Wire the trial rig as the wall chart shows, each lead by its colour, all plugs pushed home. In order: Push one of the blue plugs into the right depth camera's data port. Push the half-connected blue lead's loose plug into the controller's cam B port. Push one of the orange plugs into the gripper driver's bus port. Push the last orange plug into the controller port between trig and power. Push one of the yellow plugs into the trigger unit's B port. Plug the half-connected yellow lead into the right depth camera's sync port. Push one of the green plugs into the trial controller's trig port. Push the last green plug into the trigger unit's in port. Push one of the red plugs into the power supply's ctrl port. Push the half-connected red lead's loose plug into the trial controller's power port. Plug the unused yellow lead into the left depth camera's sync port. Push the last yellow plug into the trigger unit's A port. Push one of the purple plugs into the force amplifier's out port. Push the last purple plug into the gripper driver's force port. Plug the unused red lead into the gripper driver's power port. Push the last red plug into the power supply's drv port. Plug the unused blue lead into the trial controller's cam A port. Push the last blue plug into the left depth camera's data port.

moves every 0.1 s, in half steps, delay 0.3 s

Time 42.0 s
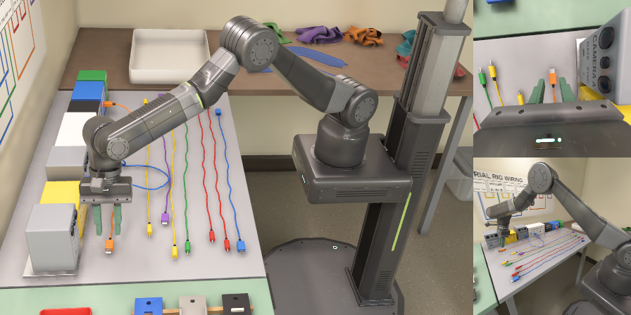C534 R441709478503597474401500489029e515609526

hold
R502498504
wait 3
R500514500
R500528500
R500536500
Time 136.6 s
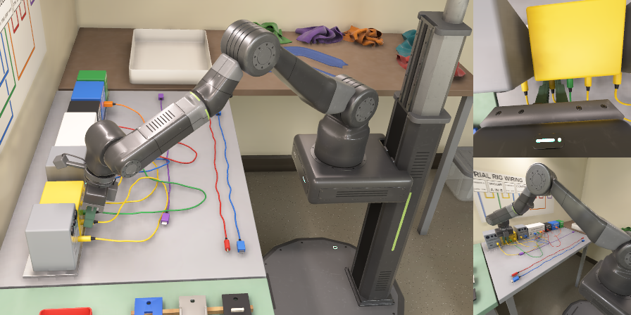C534 R427711488475597497489500599011e516611524

hold
hold
hold
hold
R501498501500500500510
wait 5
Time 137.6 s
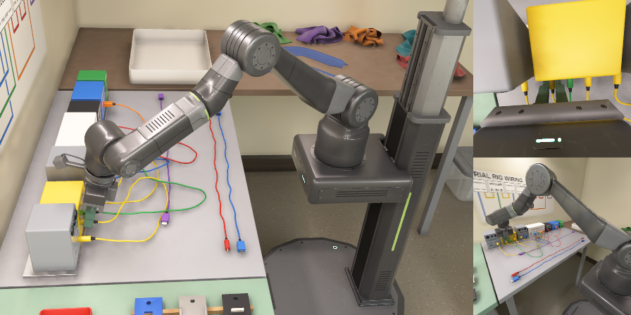C534 R427711488475597498489500599021e516611524

R500482503499500501500
R500466508499500501509
R513456536499504501500
R528456567500510500500
R532464598500518500500
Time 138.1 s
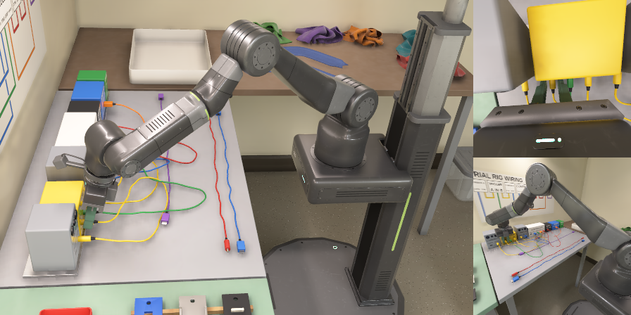C534 R427709488474597497489500599021e517609525

R530480615500524500500
R524490624500528500500
R522492624500530500500
R520494625501532499500
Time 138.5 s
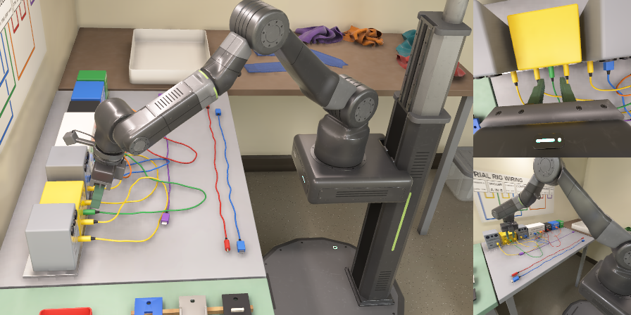C534 R432701504473596499498500600030e522596535

R519496627501534499500
R516498627500536500500
R515498625501536501500
R515496625503538500500
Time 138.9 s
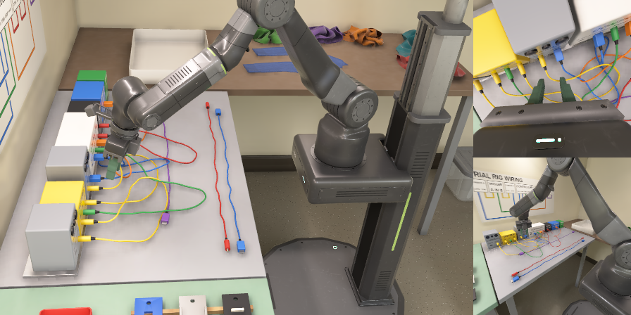C534 R436700530474597505521500598030e524588547

R515496625501538499500
R515498625500538500500
R515500625500540500500
R513500624500540500500
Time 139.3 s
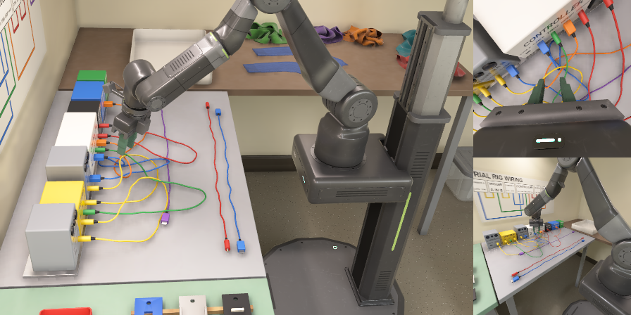C534 R439700557477596512547500588030e524585558

R513500624501540499500
R513500624503540500500
R513502624501540501500
R513504624500538500500
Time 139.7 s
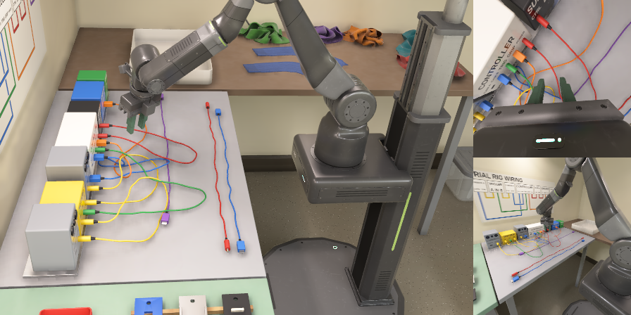C534 R442700584482597518570500571030e522584570

R513504624500536500500
R512504623500534500500
R512506623503532500500
R512510623503532500500
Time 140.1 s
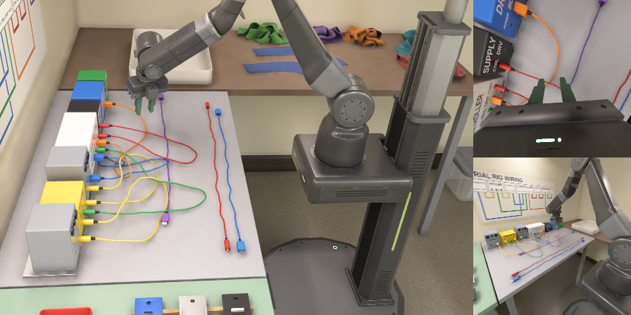C534 R444701611488597522588500548030e520586582

R513512621500530500500
R513514618500526500500
R511518611501522501500
R511524594501514501500
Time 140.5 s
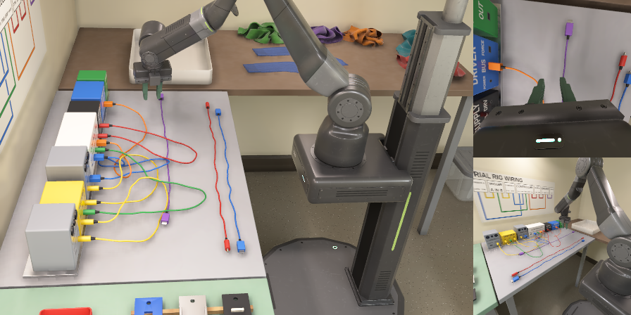C534 R446703638494597525597500525030e516591595

R510526575
R506516541
R502504513
hold
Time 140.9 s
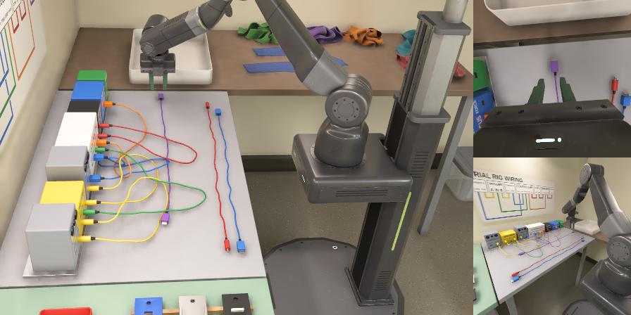C534 R448708660497597525599500512030e513597607

hold
hold
hold
R503498494
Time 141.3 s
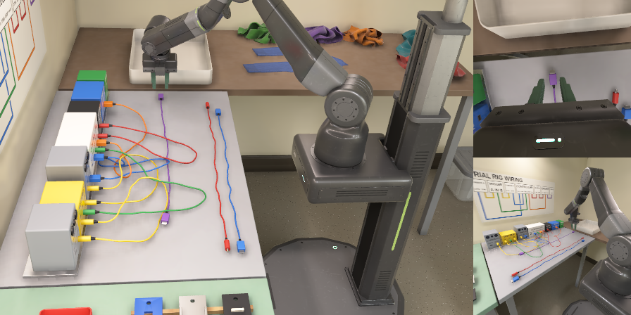C534 R449709664497597525599500512030e513598608

hold
hold
hold
R503512500
R504528498
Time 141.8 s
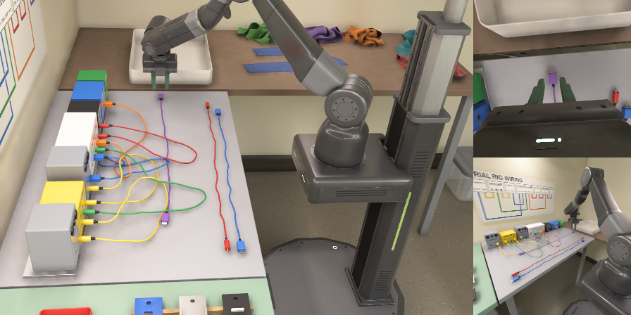C534 R449710663497597525599500512030e513598608

R504536498
R501534499
R501528499
R501520499500500500469
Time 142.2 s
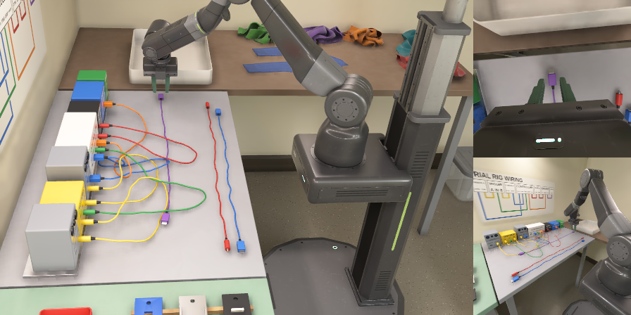C534 R449715663497597525599500512030e511600608

hold
hold
hold
hold
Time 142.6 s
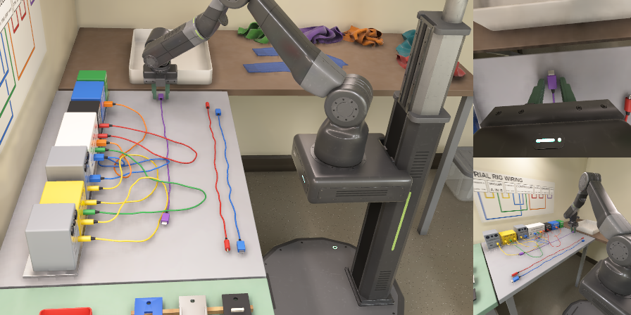C534 R449719663497597525599500512030e509603609

hold
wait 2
R497474497500488500500
R489452498500474500500
R481450496500458500500
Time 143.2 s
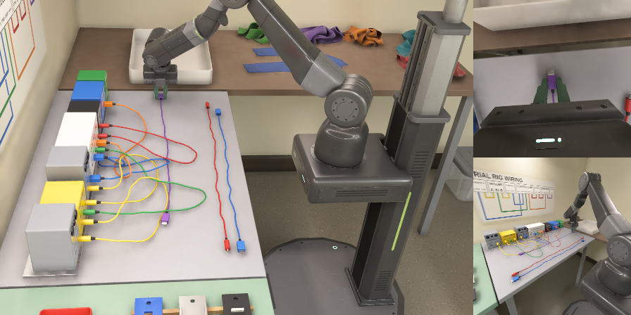C534 R449719663497597525599500512016e509603609

R473464497501448499500
R466472496501444501500
R466478493501444501500
R467484494500444500500
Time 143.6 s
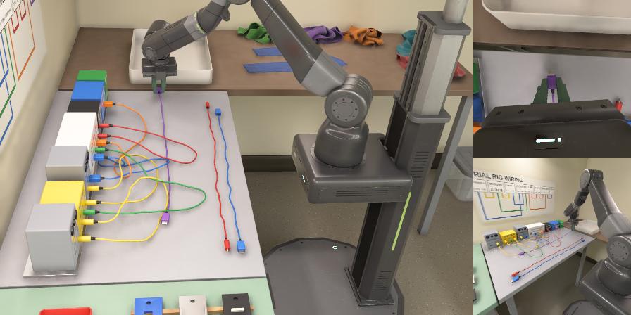C534 R446711663491597524594500535016e512599608

R467488494500444500500
R467490494500442500500
R466492493500442500500
R466494493499444501500
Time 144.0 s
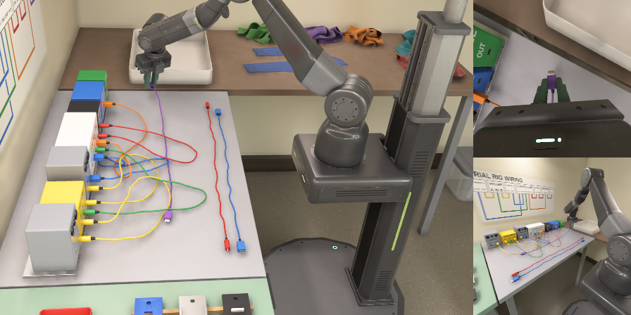C534 R438708662482597519572500570016e512599609

R466496493499444501500
R464498491501442501500
R460500490501442501500
R454506490500446500500
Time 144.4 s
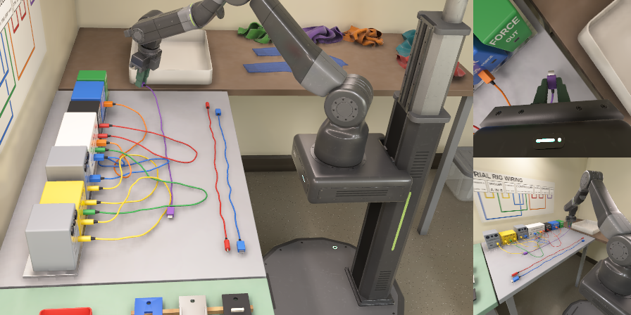C534 R430707661476597509537500593016e510603611

R450510492499454501500
R452516490499474501500
R456518492501490501500
R473512494
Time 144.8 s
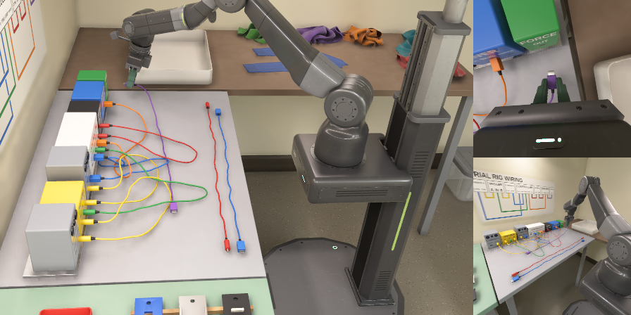C534 R421708659474597499497500600016e505611613

hold
hold
hold
hold
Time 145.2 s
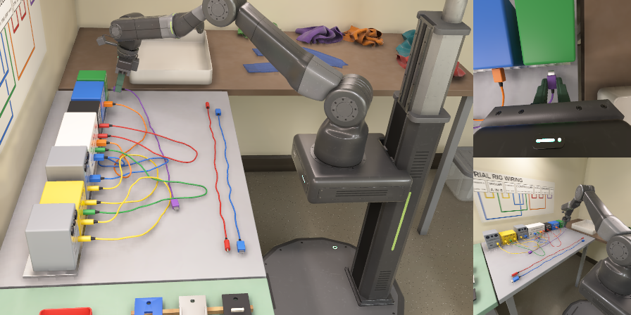C534 R413711658474596497488500599016e501618613

hold
R499498499
R496498499
R491498497
R491498497
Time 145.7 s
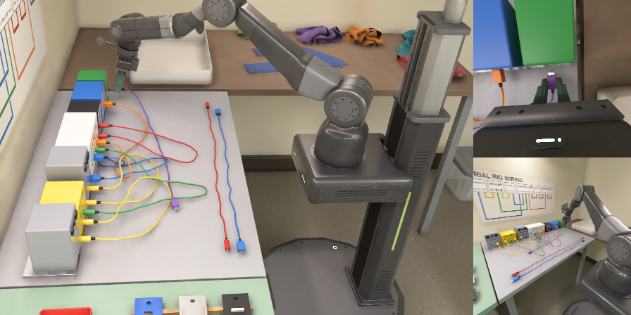C534 R413711658473596497489500599016e501618613

R490496496
R490496496
R491498497
R489498498
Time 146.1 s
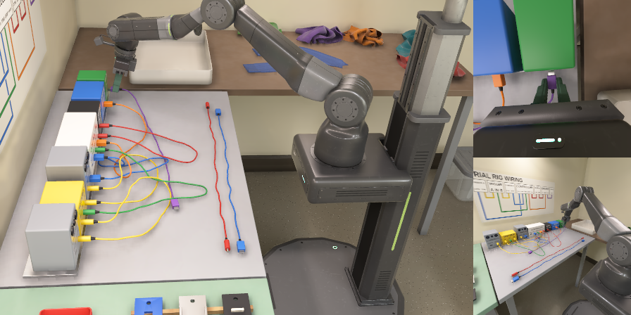C534 R411711658474596497489500599016e500620613

R487498496
R484498496
R483498498
R480498498
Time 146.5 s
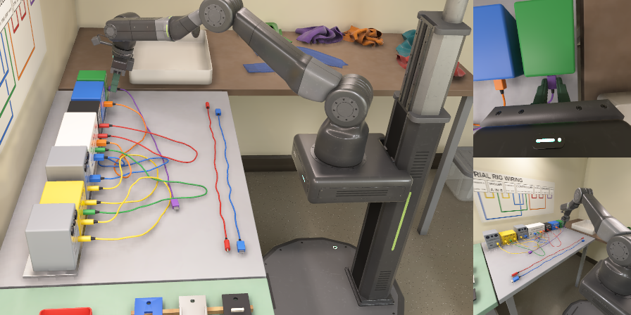C534 R409711657475597497488500599016e499622613

R487498499
R496498499
R499498499
R499498499500502503500
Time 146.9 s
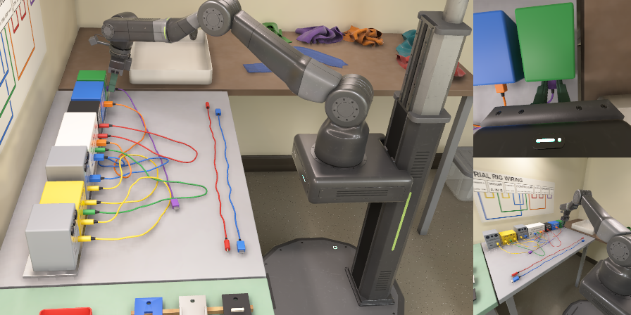C534 R408711657475597497488500599016e498625613

R499498499
hold
hold
R501498499500500500500
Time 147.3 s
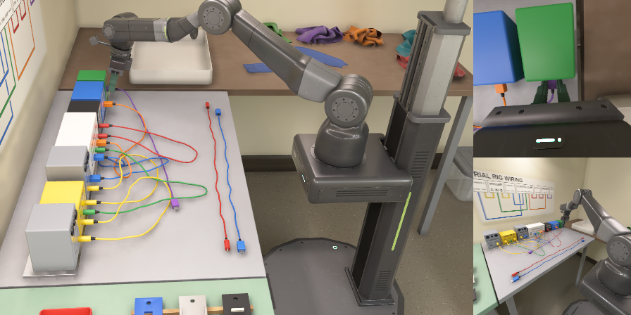C534 R408711657474597497488500599016e498623613

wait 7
R501498499500500500510
hold
hold
hold
hold
hold
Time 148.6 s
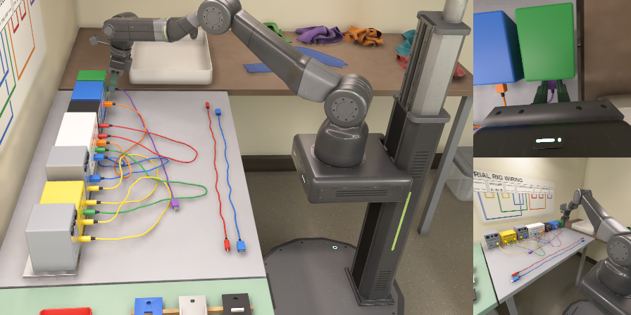C534 R408711657474597497488500599026e498623613

R501482499501500501500
R504468496500500503504
R526454472500496503500
R549454444500488500500
R563462414500480500500
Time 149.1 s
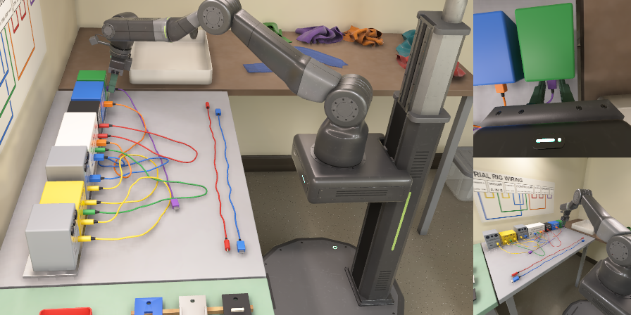C534 R408709657474596497488500599026e499621613

R566480397500472500500
R564490387501466499500
R561494385501462499500
R559494383499460499500
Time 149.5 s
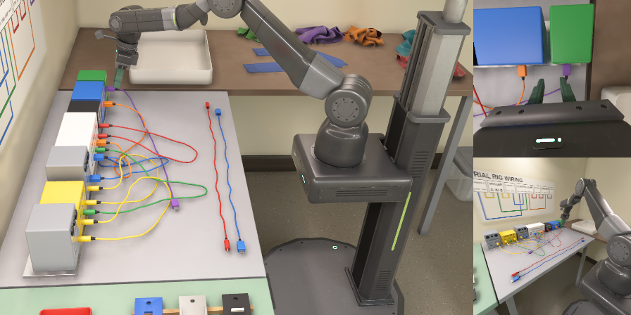C534 R418701644473596494478500598030e508602605

R558494382499458499500
R556496380499456499500
R555498379499454499500
R555498382500454500500
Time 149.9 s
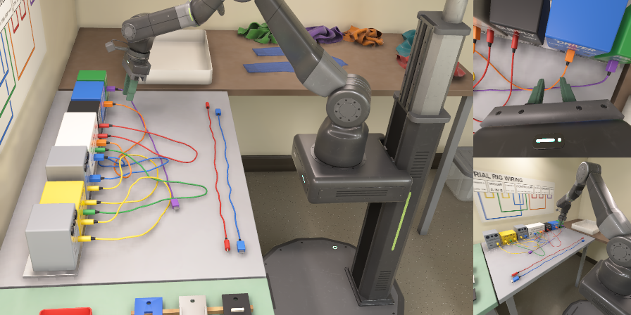C534 R431700619476596487451500587030e516590593

R555498382500454500500
R554500381501452499500
R554502381500452497500
R554502381499454499500
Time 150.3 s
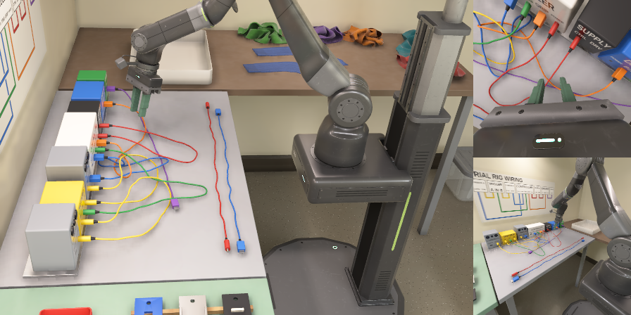C534 R442700594482596480425499566030e523583582

R555502382499456499500
R554504383500458500500
R551506383500458500500
R551510383499460499500
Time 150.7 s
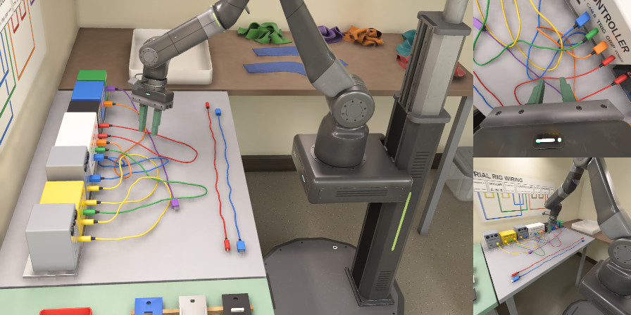C534 R453701568490597476407500537030e527580571

R552512385499464499500
R552516388499468501500
R548520392499472501500
R542526408499482499500
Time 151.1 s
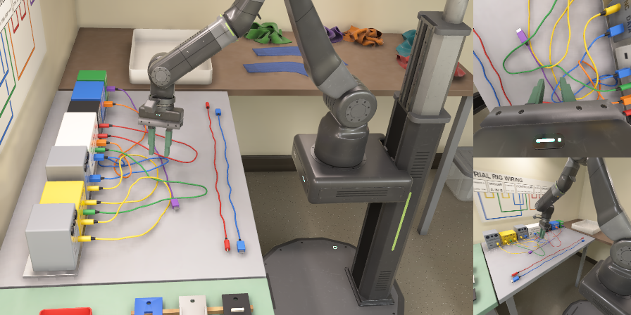C534 R464703543498597475400500507030e531579559

R534528428499490499500
R520518461
hold
hold
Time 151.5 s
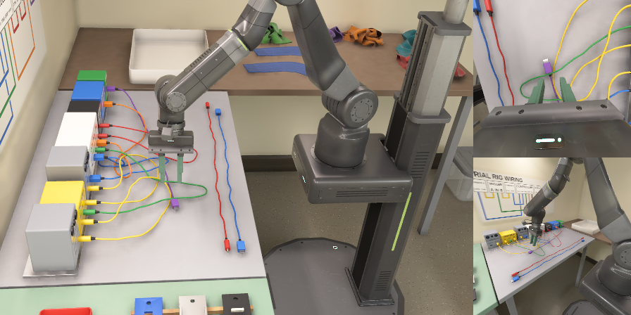C534 R474708521503597475401500490030e533581548

hold
hold
hold
hold
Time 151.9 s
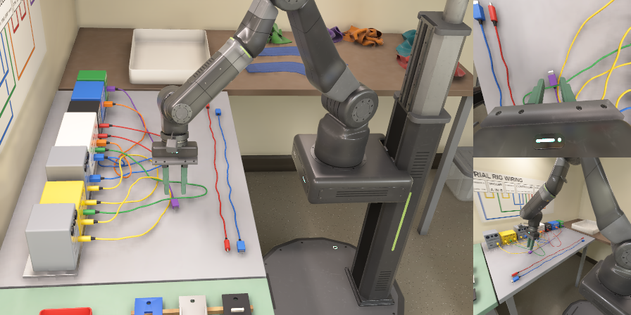C534 R475709518503597474401500489030e532582547

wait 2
R506508484500480500492
R512520467500464500500
R509528473500472500500
R504530493
R503528503
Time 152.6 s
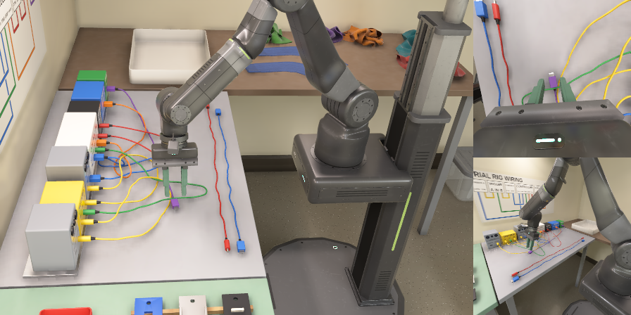C534 R476712515507597475403500476022e531584545

R503524503
R501516501
R501510501
R500504503
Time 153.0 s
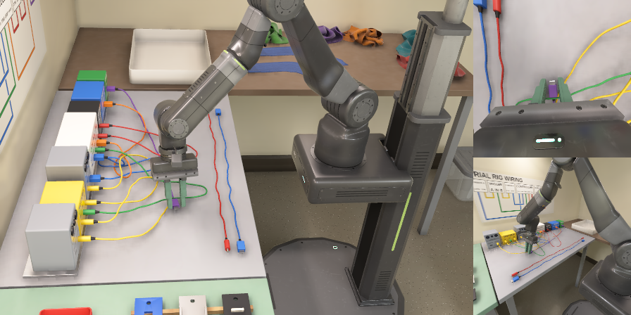C534 R477718514508597475404500471022e528587542

R499502507
R496498516
R495498526
R494498530
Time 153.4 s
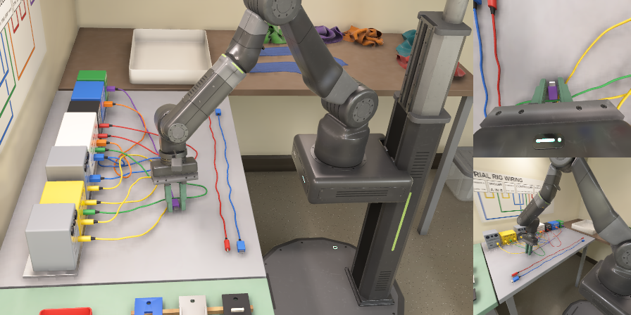C534 R476719514508597475404500471022e527588542

R494498527
R496498519
R499498510500500500477
hold
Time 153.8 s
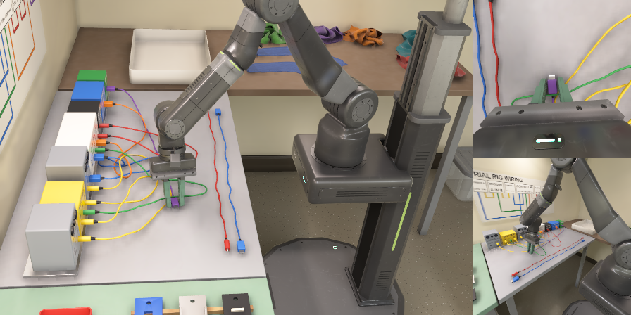C534 R475719519508597475404500471022e525588545

R500500503
hold
hold
hold
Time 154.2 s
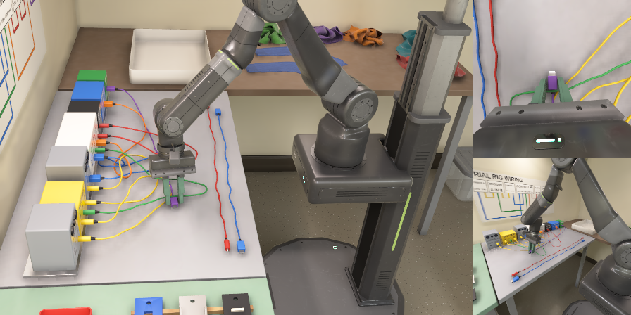C534 R475719520508597475404500471017e525588546

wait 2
R496468513501504501500
R490438529501510501500
R474426558500520500500
R459436585499532499500
R449452602497540500500
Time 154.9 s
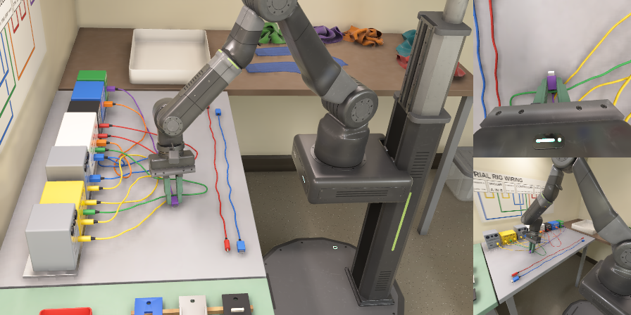C534 R474715522507597475404500473016e528584549

R447466610499544501500
R448474612500548500500
R448480612500550500500
R448486615500552500500
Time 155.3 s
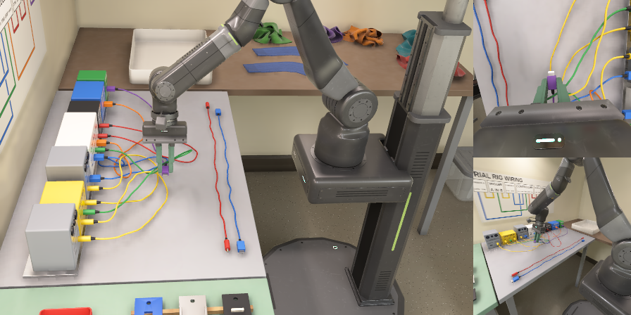C534 R465703540501596473400500498016e529580561

R449490617499554501500
R451492618499556501500
R452492619500558503500
R453494618500556503500
